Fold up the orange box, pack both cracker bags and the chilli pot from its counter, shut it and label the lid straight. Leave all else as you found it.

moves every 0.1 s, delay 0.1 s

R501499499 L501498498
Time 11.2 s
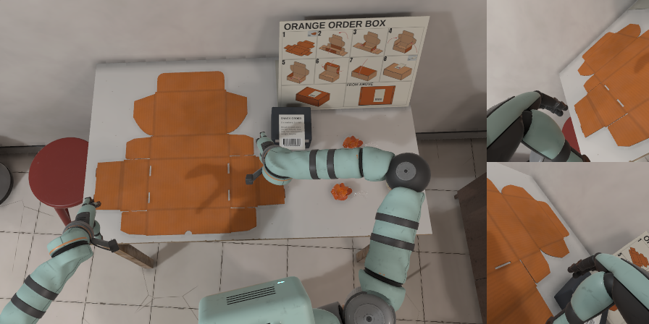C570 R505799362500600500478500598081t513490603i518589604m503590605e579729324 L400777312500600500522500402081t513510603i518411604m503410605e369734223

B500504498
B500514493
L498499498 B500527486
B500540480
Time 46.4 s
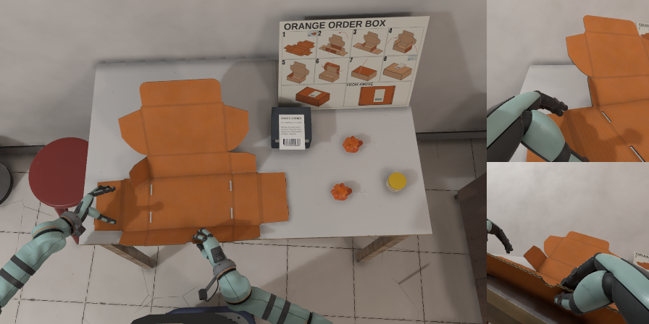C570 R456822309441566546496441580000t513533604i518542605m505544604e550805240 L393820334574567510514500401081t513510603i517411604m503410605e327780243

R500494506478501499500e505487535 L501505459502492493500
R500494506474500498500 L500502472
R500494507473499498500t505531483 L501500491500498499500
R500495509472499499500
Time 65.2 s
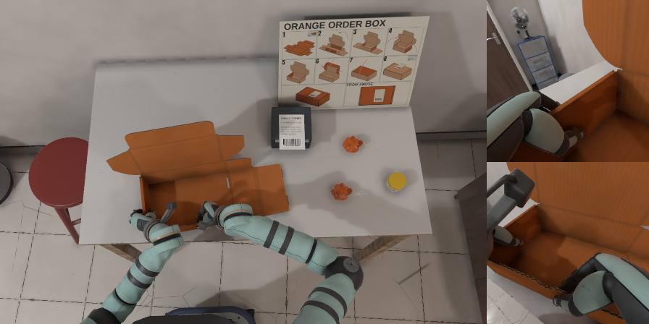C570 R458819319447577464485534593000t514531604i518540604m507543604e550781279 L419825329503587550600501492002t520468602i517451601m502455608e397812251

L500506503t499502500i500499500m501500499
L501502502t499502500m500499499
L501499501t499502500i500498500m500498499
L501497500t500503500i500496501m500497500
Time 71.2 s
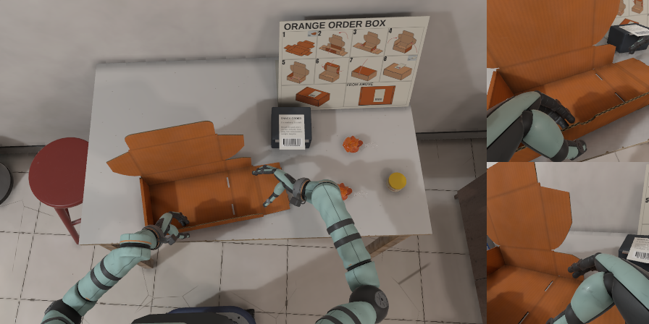C570 R502813343422559477472500596081t513490603i518589604m504589605e564783261 L448818315560579489518474405024t513478604i518441605m503442605e372809256

Lt500496500i500504500m500505500
Lt500496500i500504500m500505500
Li500504500m500505500
Lt499496500i500504500m500505500
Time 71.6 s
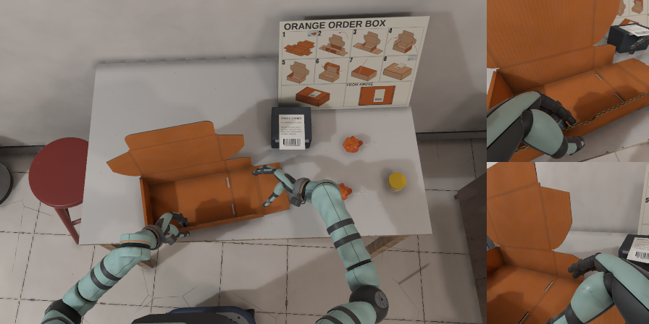C570 R502813343422559477472500596081t513490603i518589604m504589605e564783261 L448818315560579489518474405013t513473604i518447605m503449605e372809256

Lt499496500i500504500m500505500
Lt500496500i500504500m500499500
Lt500496500i500504500m500499500
Lt500496500i500504500m500498500
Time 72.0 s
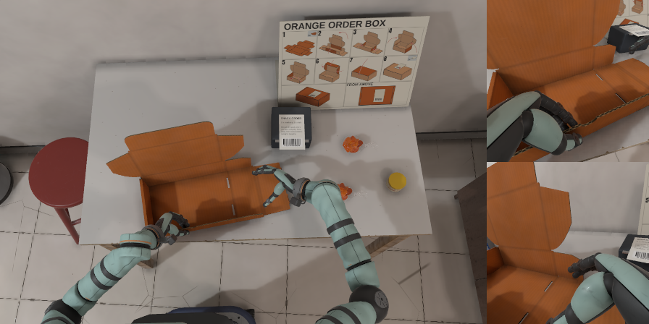C570 R502813343422559477472500596081t513490603i518589604m504589605e564783261 L448818315560579489518474405006t513469605i518451605m503450605e372809256

Lt500495500i500504500
Lt500501500i500504500
Lt500501500i500505500
Lt501492497i499504498m500503499
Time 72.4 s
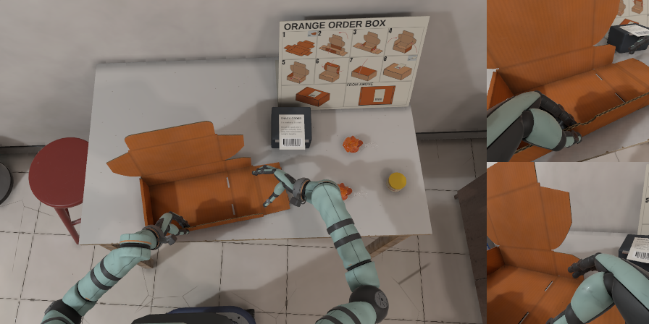C570 R502813343422559477472500596081t513490603i518589604m504589605e564783261 L448818315560579489518474405004t513469605i518455606m503449605e372809256

Lt502479491i499511494m500507497
Lt504469484i498517490m501510495
Lt505469483i498519489m501510495
L498499499499500500500
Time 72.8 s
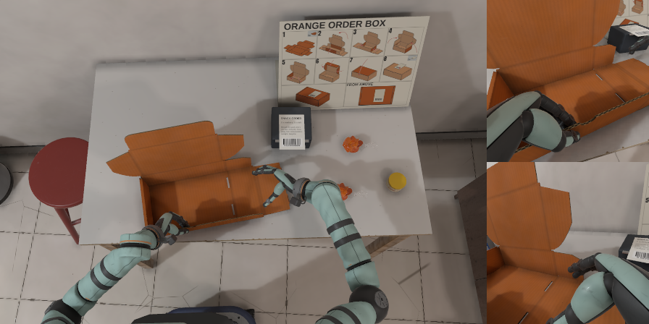C570 R502813343422559477472500596081t513490603i518589604m504589605e564783261 L448818315560579490518474405000t512465604i519456604m504452604e372809256

L494499503494500499500
L489498506491501498500
L484498505493503499500i498518490
L481498503497503499500
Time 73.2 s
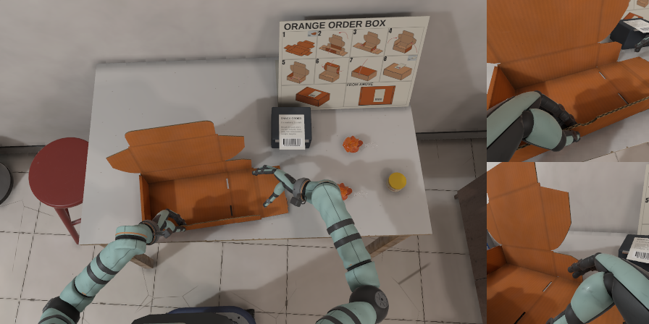C570 R502813343422559477472500596081t513490603i518589604m504589605e564783261 L444818317561577481516465408000t512465604i518457604m505451605e369807258

R499498499 L480498503499503499500
L482500502500503500500
L489505500
L496509500
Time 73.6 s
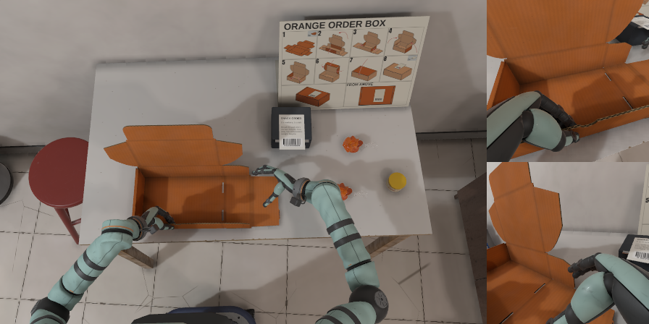C570 R502813343422559477472500596081t513490603i518589604m504589605e564783261 L438818318561577479512465407000t511465604i517457604m505451604e364805257

L498509499
hold
hold
hold
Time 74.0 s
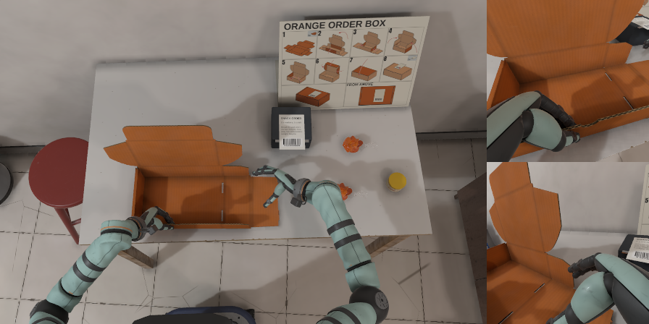C570 R502813343422559477472500596081t513490603i518589604m504589605e564783261 L437819318561577480512466407000t512466604i517458603m505452604e364806256

hold
hold
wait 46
Re494509498
Re486520496
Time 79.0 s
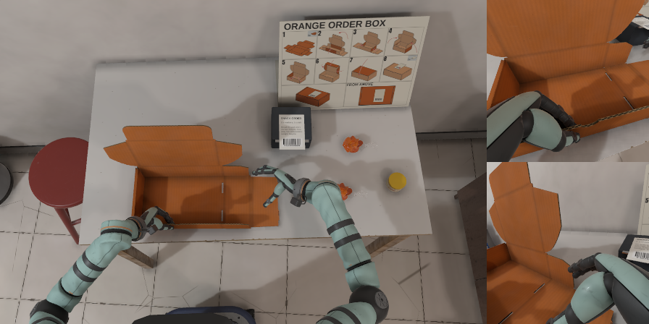C570 R502813343422559478472500596081t513490603i518589604m504589605e563785261 L437819318561577480512466407000t512466604i517458603m505452604e364806256

Re480525495
Re477526496
Re474525497
Re480517499
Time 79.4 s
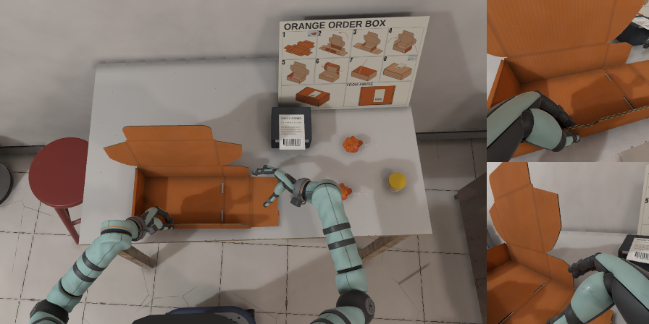C570 R502813343422559478472500596081t513490603i518589604m504589605e553796259 L437819318561577480512466407000t512466604i517458603m505452604e364806256

hold
hold
hold
hold
R499508515498503502500
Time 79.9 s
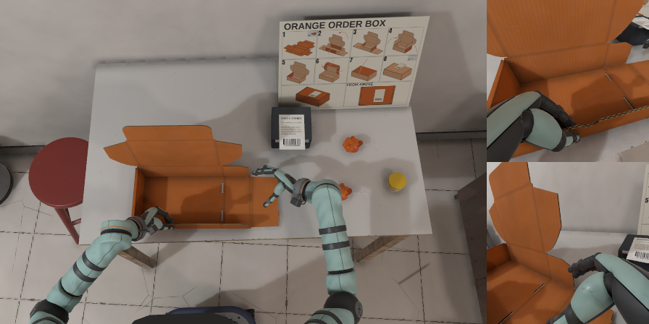C570 R502813343422559478472500596081t513490603i518589604m504589605e551797259 L437819318561577480512466407000t512466604i517458603m505452604e364806256

R497517528496506504500
R489516526496505504500
R480510517498504502500
R476504502499502501500
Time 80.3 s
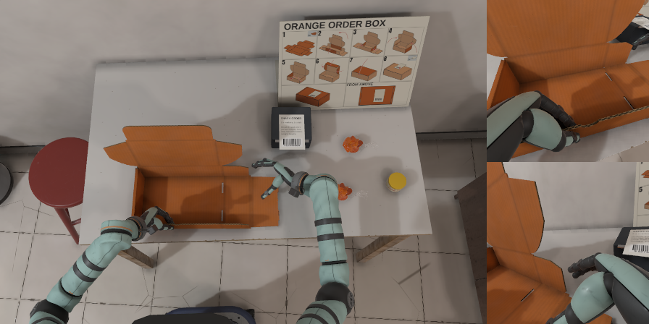C570 R498820353418553480479504598081t513490603i518589604m504589605e544798267 L437819318561577480512466407000t512466604i517458603m505452604e364806256

R476499488500501500500
R483498478501503497500
R487498472502505495500
R485497471503507492500e505512469
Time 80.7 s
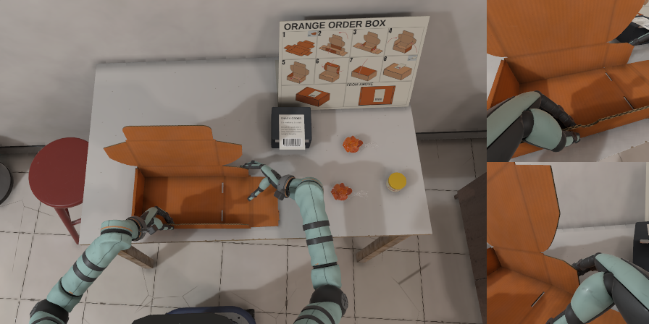C570 R491820347419556483482504598081t513490603i518590604m504589605e545802258 L437819318561577480512466407000t512466604i517458603m505452604e364806256

R480496473503507490500e500511474
R474496478503506486500i500498501e496508485
R470497483503506483500e489508495
R468497490504506481500i500497501e480509504
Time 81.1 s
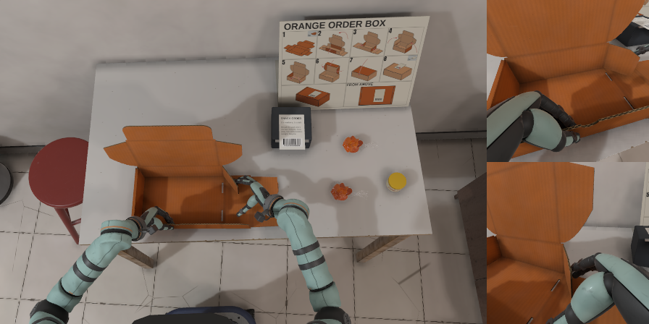C570 R481819336431573496495501600081t513490603i517591603m504589605e543806250 L437819318561577480512466407000t512466604i517458603m505452604e364806256

R467498498504506481500i501497501
R468500506506504482500i501497501
R470502512507502482500
R475502516506501483500
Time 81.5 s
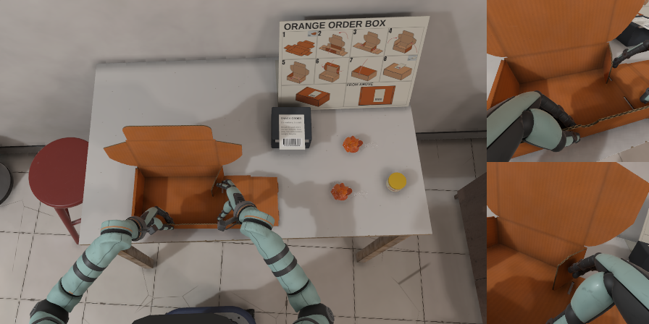C570 R469820337451587506501494600081t513490603i517588604m504589605e530809256 L437819318561577480512466407000t512466604i517458603m505452604e364806256

R481502518506501485500i501500500
R489502514505501490500
R496500505i501502499
R508497487497499508500i500502500m500501500
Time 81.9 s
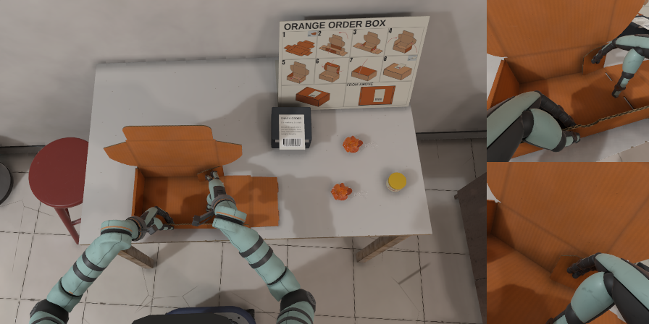C570 R463821344468594513501486599081t513490603i518587605m503589605e524808262 L437819318561577480512466407000t512466604i517458603m505452604e364806256

R521494474492497518500
R534495477491496523500
R543496487492496523500i499501500
R550493492494499519500
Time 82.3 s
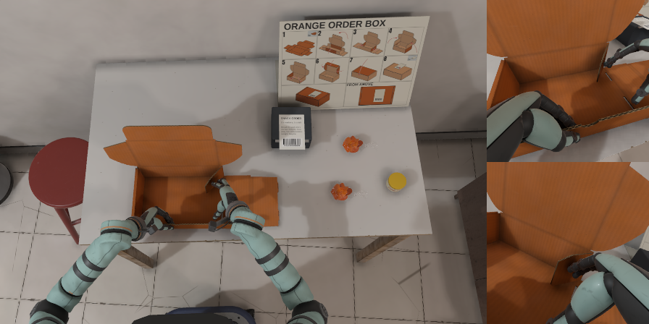C570 R474819335444583502499496600081t513490603i518589604m504590605e539808251 L437819318561577480512466407000t512466604i517458603m505452604e364806256

R552491493497502514500
R546499497500507511500
R537510499501510510500
R523514485500511510500e496509461
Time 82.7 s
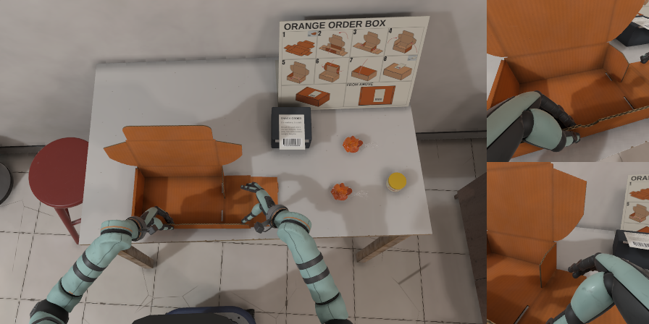C570 R494818333428569504505499600081t513490603i517590604m504590605e550805239 L437819318561577480512466407000t512466604i517458603m505452604e364806256

R511511471500511508500e489511453
R503505478501507504500
R499500492
hold
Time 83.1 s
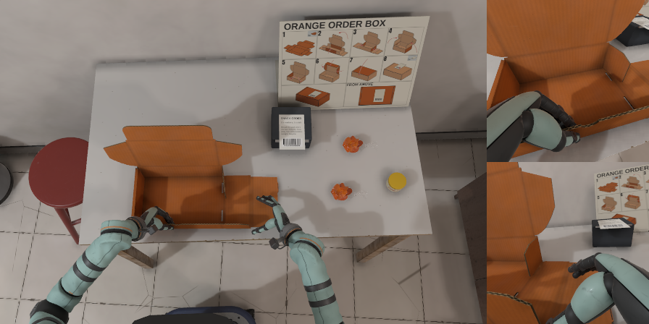C570 R499822325423562514518499598081t513490603i517590604m504590605e547808225 L437819318561577480512466407000t512466604i517458603m505452604e364806256

hold
hold
R499499500
R492498501
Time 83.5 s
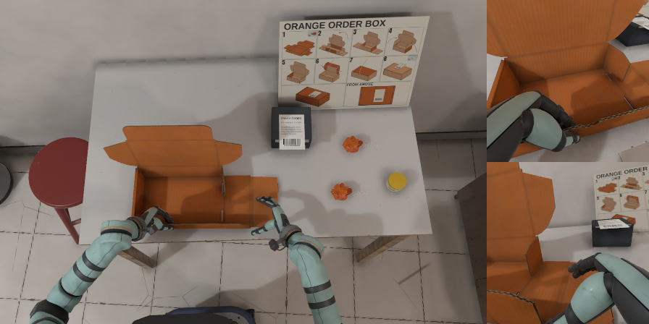C570 R499822325423562514518500598081t513490603i517590604m504590605e547808225 L437819318561577480512466407000t512466604i517458603m505452604e364806256

R480497504
R476496510500499500500
R481497519500498499500
R485498525499496498500
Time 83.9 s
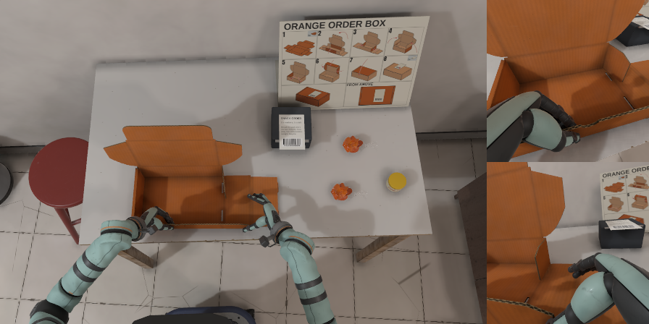C570 R491821329423562513516500599081t513490603i517590604m504590605e543810232 L437819318561577480512466407000t512466604i517458603m505452604e364806256

R484498526499495497500
R480498524500494493500
R475497519499494487500
R471497513499494484500e484497533
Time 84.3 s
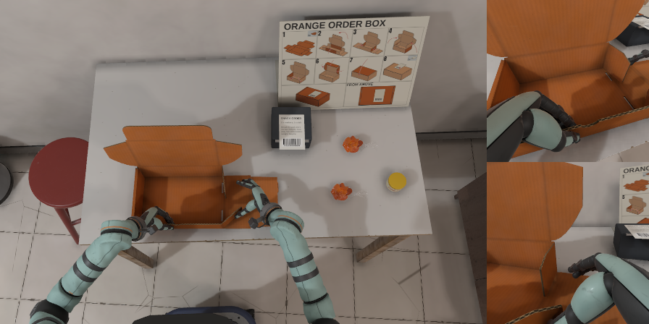C570 R483821339429571505507500600081t512489603i517590604m504590605e540808248 L437819318561577480512466407000t512466604i517458603m505452604e364806256

R469497508500494483500e481497529
R468497501499495481500e480497527
R467498495497498478500t502501500
R470499489497499478500i501499500
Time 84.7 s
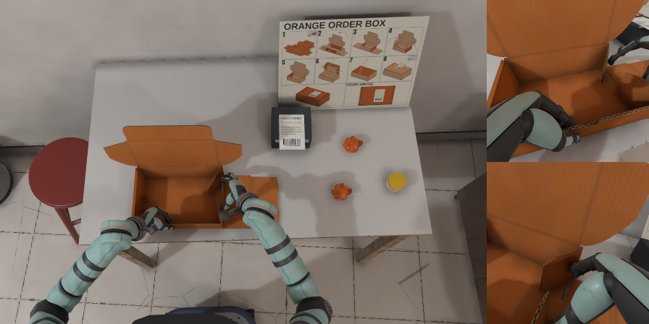C570 R471821340452588498500502600081t511489603i517589604m504590605e531807260 L437819318561577480512466407000t512466604i517458603m505452604e364806256

R476499484497500479500
R483498485498500484500i502500500
R490498490499500490500t502499500
R502500502500500502500i501504499
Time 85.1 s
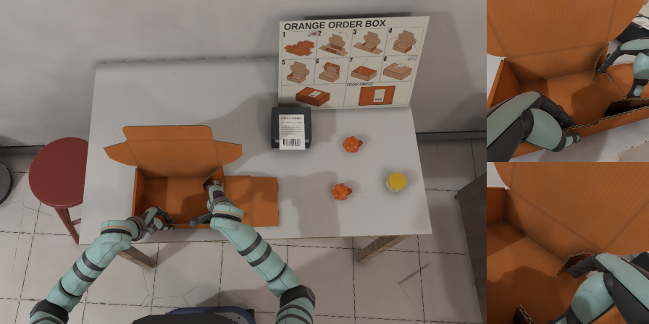C570 R464821335475597496501504600081t513491603i518586605m504590605e523807264 L437819318561577480512466407000t512466604i517458603m505452604e364806256

R518500517502500518500i501504499
R531500521503501527500t501500499i500505498
R541499514503503529500t500499500
R544494499503505525500t499510502i499495501m500494500
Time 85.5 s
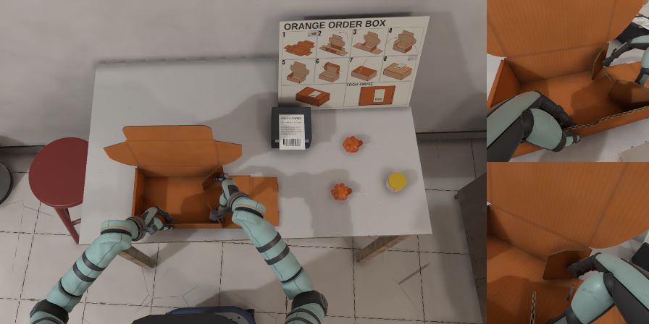C570 R478821342440580501503501600081t514490603i518589604m504590605e535807258 L437819318561577480512466407000t512466604i517458603m505452604e364806256

R543485481503506518500t498516502i499488501m500489500
R537484467502507514500i500488501m500488500
R528490457502507513500t500511500m500488500e515504441
R519497450502508514500t500508499i500493499m500488500e504506431
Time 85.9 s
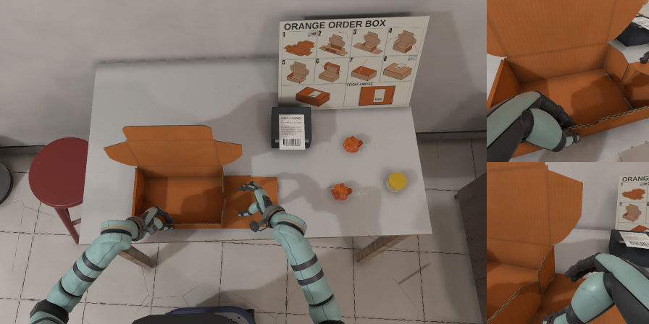C570 R491815329426567509512499599058t513506605i518576606m504577605e546808236 L437819318561577480512466407000t512466604i517458603m505452604e364806256

R513503446502509515500t500502500i500492500m500495500e495503424
R509508448502508514500t500503500i500497500m500495500e490497427 L498504500498501501500
R506511456502506514500i500496500m500497500e490491437 L499500501497503501500
R503517470502504513500t501513498i500494499m500495499e494490457 L499493504496506500500
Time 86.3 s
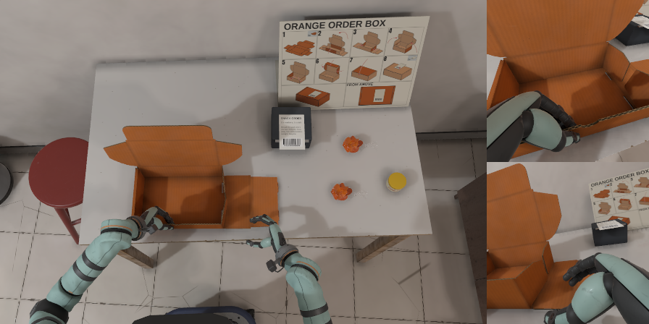C570 R496819307414547522525499597046t513510605i518569606m504569605e543807205 L437818319560577476510464407000t511466604i517458604m505451604e364805258

R499526486502502512500t500500499i500499500m500498500 L499483507495509500500
R498524497502501509500t500508499i500495499m500497499 L500475510493509500500
R500512500t499495500i500502500m500501500 L501473512492506500500
Ri500501500 L500474514492502500500
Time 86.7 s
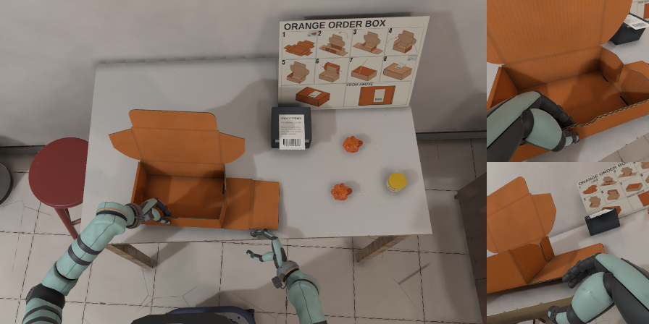C570 R496827306410537525526500596037t513516604i518565605m504566605e543805200 L437810322557574464500456410000t511465604i517457604m505452604e363797269

R500499498 L500476515492500500500
L500482512493500499500
L499491505
hold
